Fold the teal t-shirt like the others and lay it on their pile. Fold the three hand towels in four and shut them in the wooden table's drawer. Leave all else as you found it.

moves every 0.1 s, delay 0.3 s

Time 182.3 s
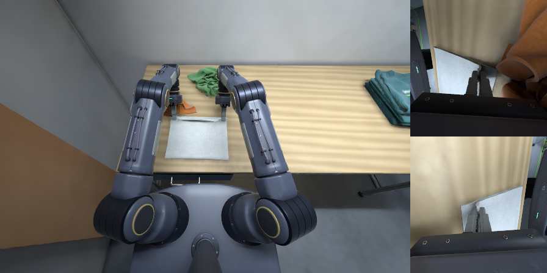C561 R525670368499579438498438421004e533591333 L460670371499579438501562579004e459591335 E500560

R500494500501499500500
hold
hold
hold
hold
hold
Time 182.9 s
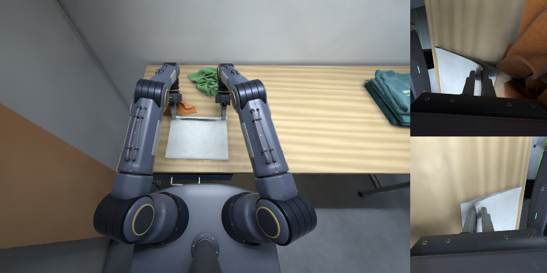C561 R525668368499579439500439421018e533590332 L460668371499579438501562579020e459591335 E500560

R500493504501500500500 L500492503502500500500
R500486509503501500518 L500485508504500500518
R499479511506503499500 L500479508507498501500
R497477511509505498500 L500477503510496502500e505471490
R495480507511508496500 L500479494511493504500
R494484502511511495500e491471486 L499483486512489505500
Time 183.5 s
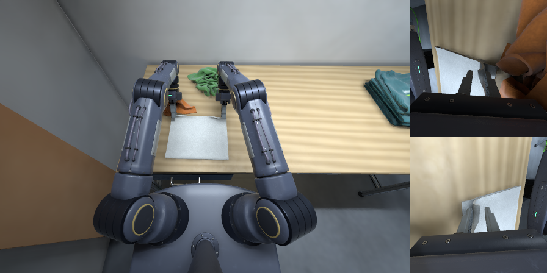C561 R525666370499580440499440420024e534590332 L460665373499580440501560580024e459589334 E500560

R493486500511512495500 L499486480512488505500
R492487500512512495500 L499487479511488505500
R493487500512512495500 L499487479511488505500
R493486500512512494500 L498486479512487505500
R493487500511512494500 L498487480511488505500
